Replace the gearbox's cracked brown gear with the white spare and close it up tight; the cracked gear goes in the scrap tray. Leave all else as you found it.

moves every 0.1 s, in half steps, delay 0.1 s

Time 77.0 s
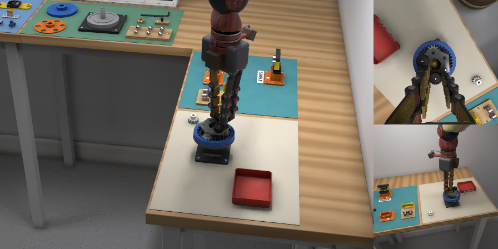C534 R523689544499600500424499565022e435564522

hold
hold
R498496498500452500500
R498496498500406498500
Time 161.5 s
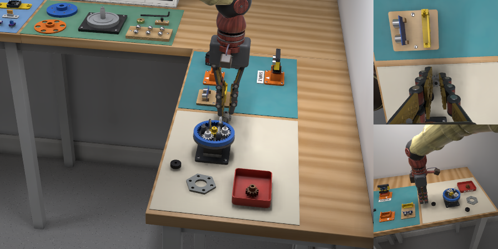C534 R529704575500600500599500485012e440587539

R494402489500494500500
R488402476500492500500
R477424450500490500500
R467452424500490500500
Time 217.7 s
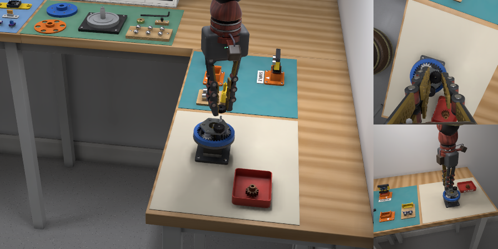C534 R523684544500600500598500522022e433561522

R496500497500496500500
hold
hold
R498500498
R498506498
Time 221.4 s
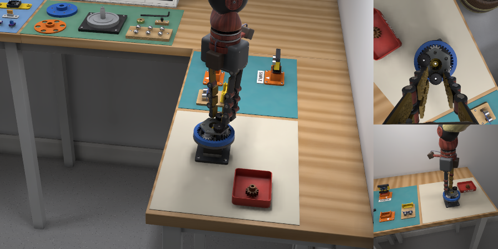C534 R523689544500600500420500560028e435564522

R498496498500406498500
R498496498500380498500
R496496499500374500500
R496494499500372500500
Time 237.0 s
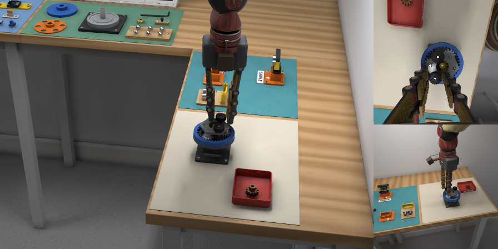C534 R523689544500600500401500488028e435565522

R496496497500372500500
R496496497500372500500
R498496500500374500500
R498496498500374498500
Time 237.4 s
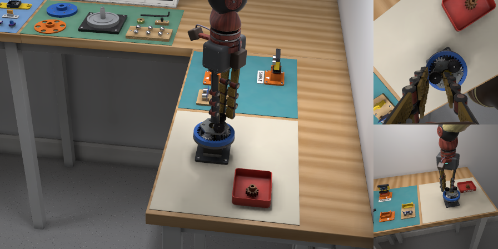C534 R523689544500600500446500416028e435564522

R496496497500372498500
R496496497500372500500
R496496499500374500500
R498496500500374500500
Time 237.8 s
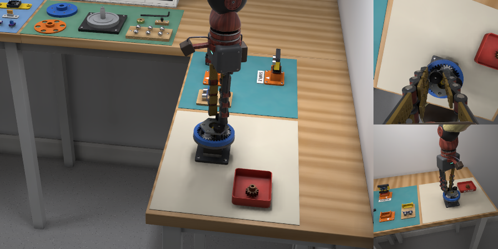C534 R523689543500600500532500405028e434564522

R498496498500374498500
R498496498500374498500
R496496497500374498500
R496496497500380498487
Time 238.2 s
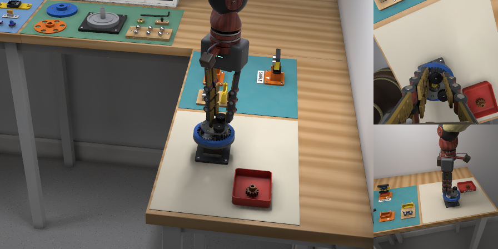C534 R523689544500600500593500464028e435564522

R498496498500416498500
R498496498500458500500
R498496500500486500500
hold
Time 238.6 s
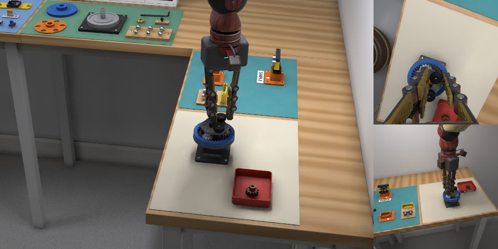C534 R523689543500600501597500523025e435564522

hold
hold
hold
R496496499500550500500
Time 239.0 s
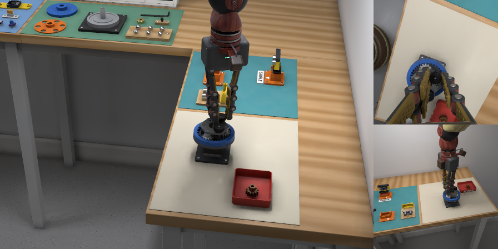C534 R523689544500600500597500525022e435564522

R496496499500600500504
R496496499500628502500
R496496499500630502500
R496496499502630502500
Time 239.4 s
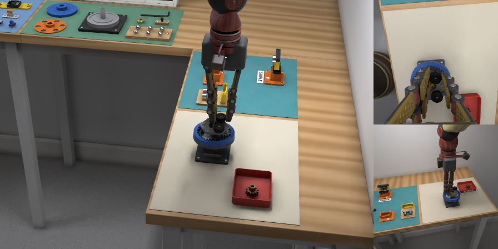C534 R523689543500600500596500471022e435564522

R496496499502628500500
R496496499502628500500
R496496499502628500500
R496496499502630500500
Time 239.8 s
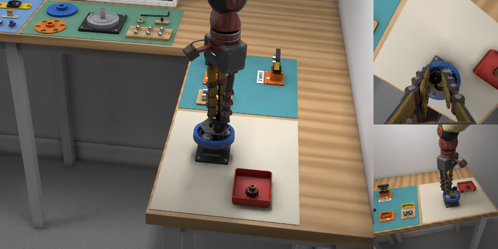C534 R523689543500600500537500407022e435564522

R496496499502630500500
R496496499502628500500
R496496499502628500500
R498496498502628500500
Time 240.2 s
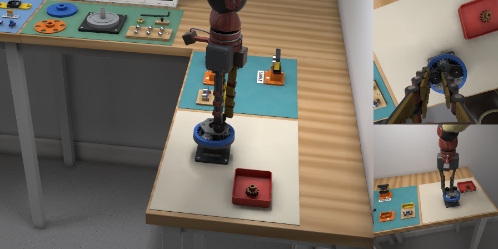C534 R523689544500600500451500413022e435564522

R498496498502630500500
R496496497502630500500
R496496497500628500500
R496496497500628500500
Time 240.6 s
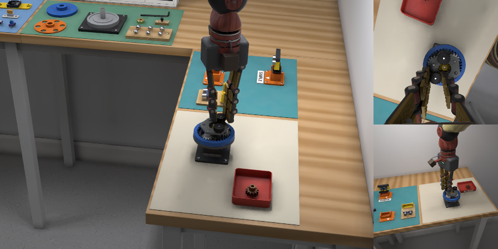C534 R523689544500600500401500485022e435564522

R496496497500620500510
R496496497500578500506
R496496497500532500500
hold
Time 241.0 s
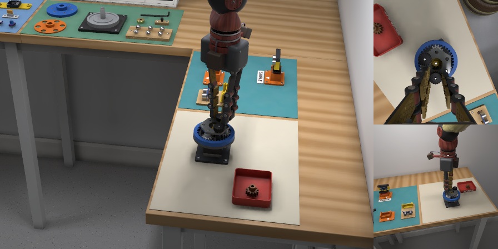C534 R523689544500600500419500558022e435564522

hold
hold
R498496500500492500500
R498496500500452500500
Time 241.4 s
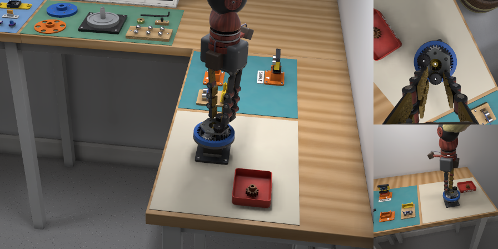C534 R523689543500600500420500560028e435564522

R498496500500406500500
R498496498500378500500
R496496497500374500500
R496496497500374498500
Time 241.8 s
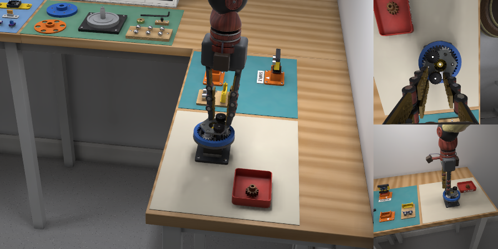C534 R523689544500600500401500511028e435564522

R496494497502374498500
R498494498500372500500
R498496498500372500500
R498498500500372500500
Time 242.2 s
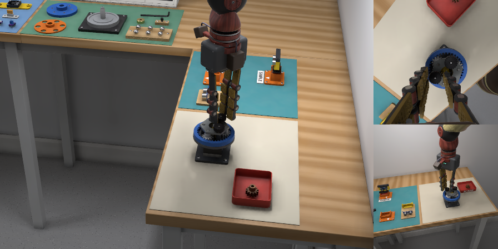C534 R523689543500600500429500430028e435563522

R496496497500374500500
R498494498500374498500
R496496497500374498500
R496496497500374498500
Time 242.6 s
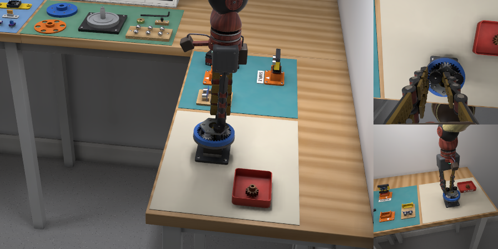C534 R523689544500600500510500400028e435564522

R498496498500374500500
R498496500500372500500
R498496500500372498500
R496496499500374498500
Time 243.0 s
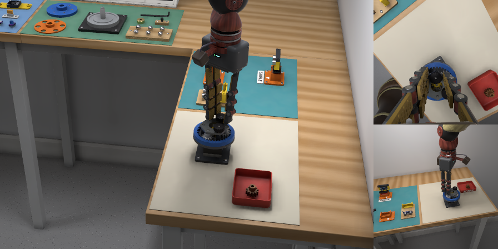C534 R523689544499600500583501444028e435564522

R496494497500382498487
R498496498500416500500
R498496498500456500500
Re500526502
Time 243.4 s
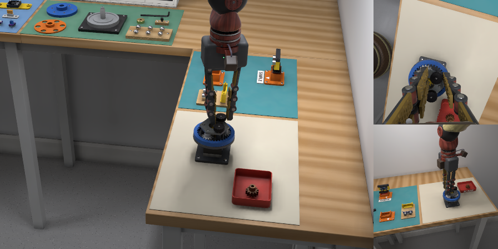C534 R523689544500600500598500519028e435564522

Re498524502
hold
hold
hold
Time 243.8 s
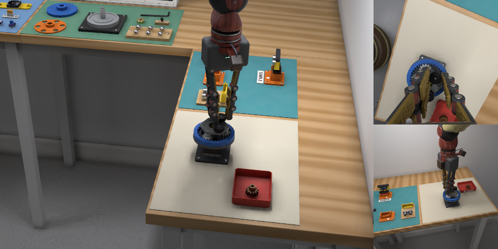C534 R523689544500600500597500525022e434565522

R496496497500500500500
R496496497500500500504
hold
hold
R496496497500550500500
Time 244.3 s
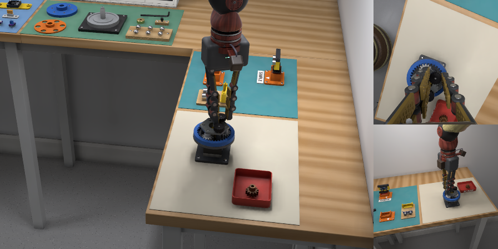C534 R523689544500600500597500525022e434565522

R496496497500600500500
R494496497500628500500
R496496499500628500500
R496496499500628500500
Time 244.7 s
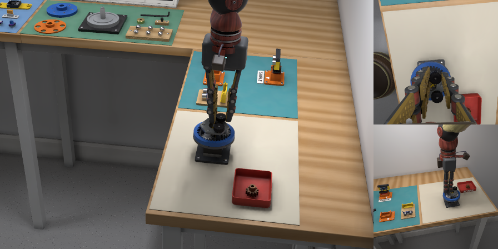C534 R523689544500600500596500471022e434564522

R496496499500628500500
R496496499502628500500
R496496499502628500500
R496496499502630502500
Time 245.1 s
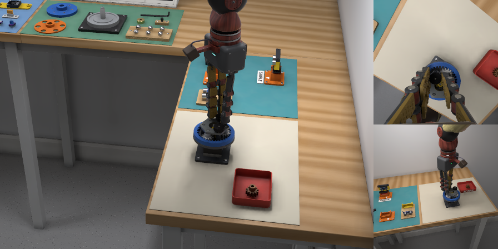C534 R523689543501600500537500407022e434564522

R496496499502630502500
R496496499502628500500
R496496499502628500500
R496496499502628500500
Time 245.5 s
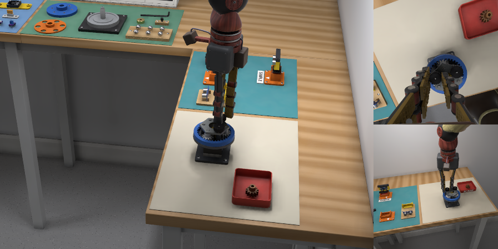C534 R523689543500600500450500413022e435564522

R496496499502630500500
R496496499500628500500
R496496499500628500500
R496496497500628500500
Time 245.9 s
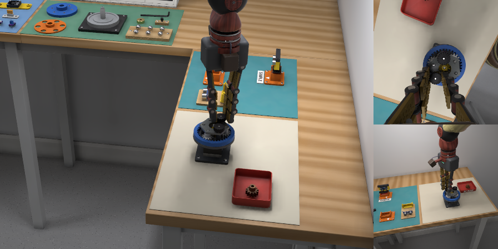C534 R523689544500600500401500485022e435564522

R498496498502622500510
R496496497502580500506
Re506526503
hold
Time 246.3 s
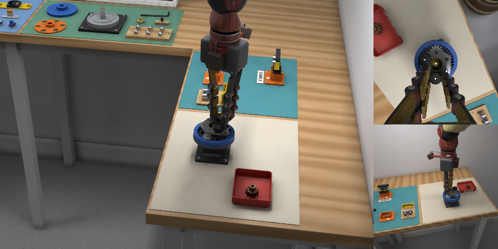C534 R523689544500600500419500558022e435564522

R498496498500500500500
hold
hold
hold
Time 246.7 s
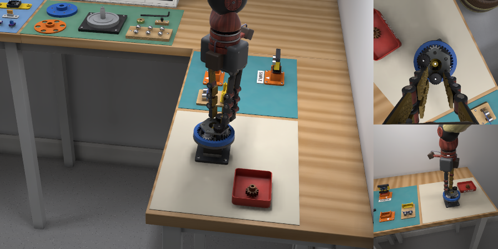C534 R523689544500600500420500560028e434565522

R498496500500492500500
R496494499500450500500
R496496499500406500500
R496496497500380498500
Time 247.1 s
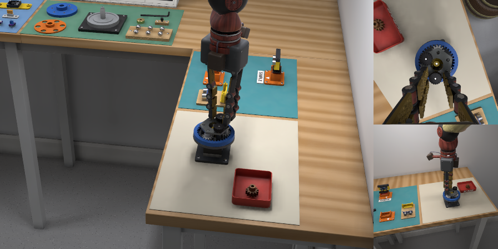C534 R523689544500600500409500542028e434565522

R498496498500374498500
R498494498500372498500
R498496498500372500500
R496496497500374500500
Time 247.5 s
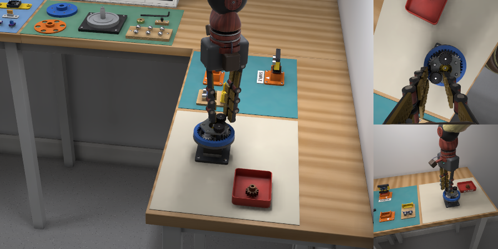C534 R523689544500600500410500457028e434564522

R496496497500374500500
R496496497500374498500
R496496497500372498500
R498496498500372498500
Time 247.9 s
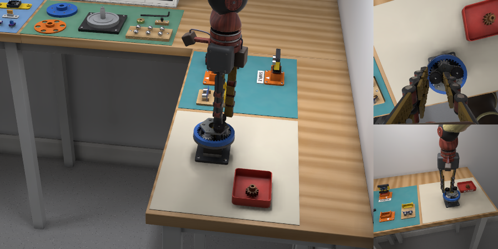C534 R523689544500600501476501403028e434564522

R498496500498374500500
R498498500498374500500
R496498499500374500500
R496496497500372498500
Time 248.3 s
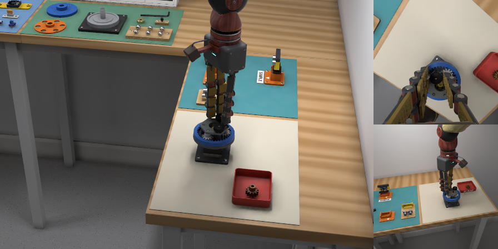C534 R523689544500600500560500420028e435565522

R496494497500374498500
R496494497500374498500
R498496498500380500487
R498498498500416500500
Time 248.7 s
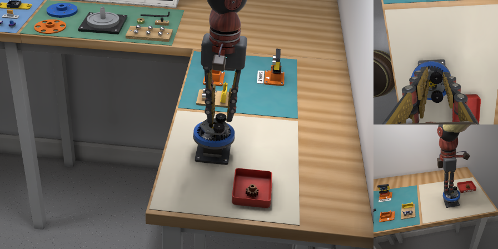C534 R523689544500600500600500496028e434564522

R498496500500458500500
R496496499500486500500
hold
R496496497
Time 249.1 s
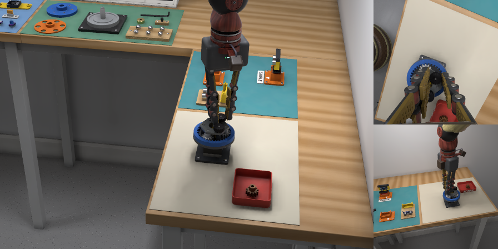C534 R523689544500600500597500525022e435564522

Re504520503
hold
R496496497500500500504
hold
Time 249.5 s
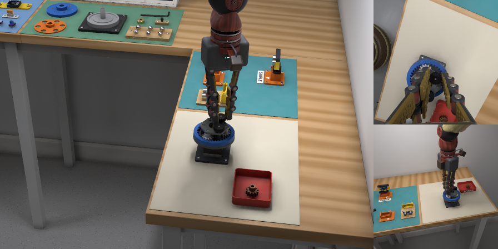C534 R523689544500600500597500525021e435565522

hold
R496496497500548500500
R496496497500594500500
R496496497500620500500
R496496497500622500500
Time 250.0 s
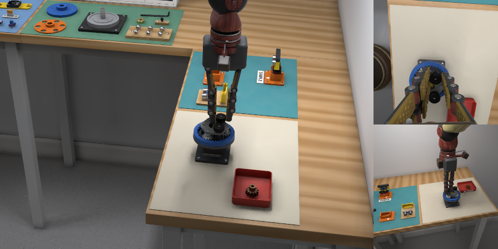C534 R523689544500600500599500485022e434565522

R496496497500624500500
R494496497502624502500
R494496497502622502500
R496496497502622502500
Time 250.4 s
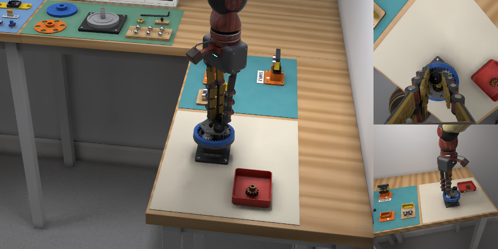C534 R523689544500600500553500415022e434564522

R496496499500622500500
R496496499500624500500
R498496500500624500500
R498496498502616502500
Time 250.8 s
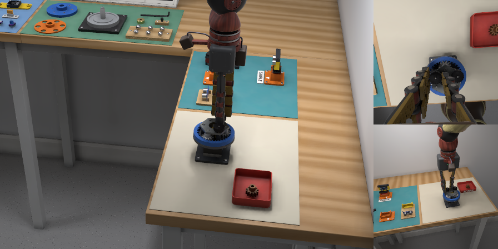C534 R523689544500600500472500404023e434564522

R496496497502576500490
hold
hold
R496494499500502500500
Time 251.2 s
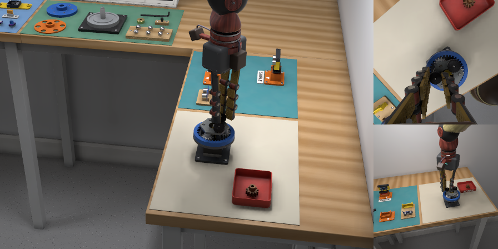C534 R523689544500600500434500425022e435564522

hold
R496494499500502500504
hold
hold
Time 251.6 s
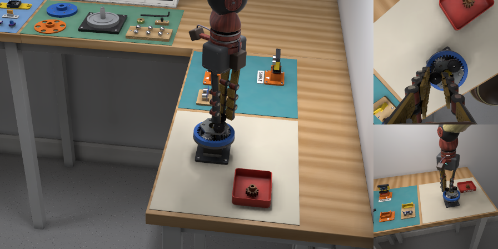C534 R523689544500600500434500425021e434564522

R496494497500500500510
R496494497500500500509
R498496498
hold
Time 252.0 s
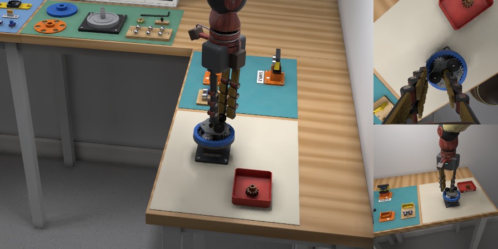C534 R523689544500600500434500425032e434564522

R498494498
R498488498
R498478500
R496470499
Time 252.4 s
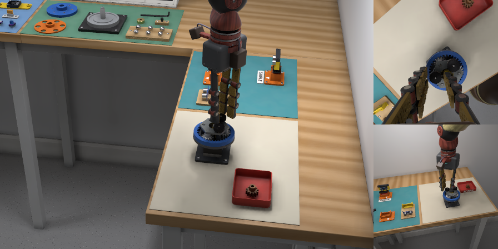C534 R523688544500600500434500425031e434564522

R498454500500500498540
R500434498501500496540
R506416499503500490540
R508412499505500483540
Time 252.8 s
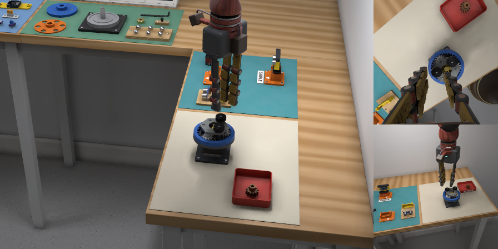C534 R524678544502600501434502425031e432559521

R514414502506500477540
R518418503507500471540
R524420504507500467540
R526422504510500463540
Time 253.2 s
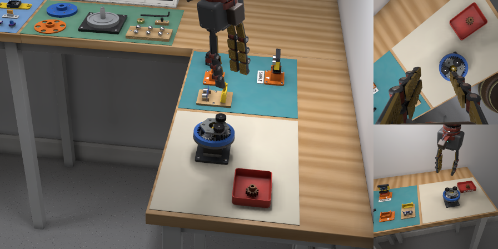C534 R527662544520598505435517426060e423547519

R525428506510500461540
R528432504510500459540
R528436504510500459540
R528440504510500459540
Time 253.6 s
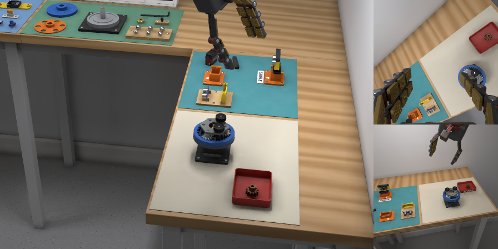C534 R533648546546588511443539428095e412537516

R526448504508502461532
R524456504507502465500
R519462505507500469500
R518466503506500473500
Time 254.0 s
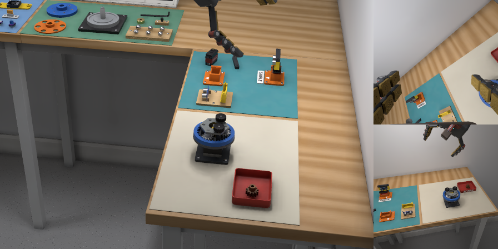C534 R539639547567573516455556431130e405533515

R512476500505500479500
R508482499504500484500
R502488498502500490500
Re496526499
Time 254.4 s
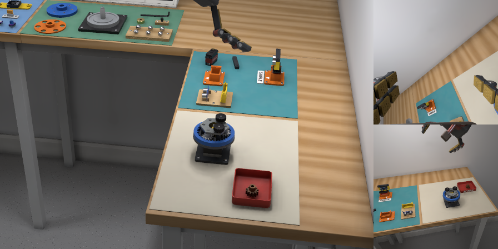C534 R542635548576563518463564433132e403533514

R498494498500500498500
hold
hold
R496496497
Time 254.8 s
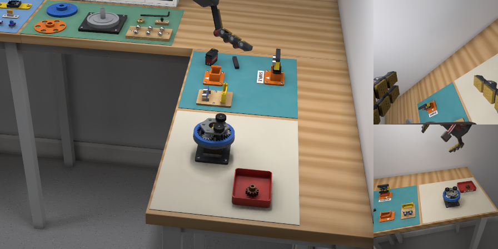C534 R542634548577562518464565433132e403533514

hold
hold
hold
hold
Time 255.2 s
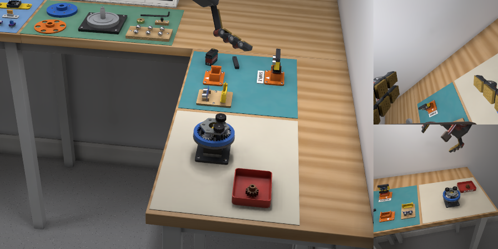C534 R542634548577562518464565433132e403533514

done
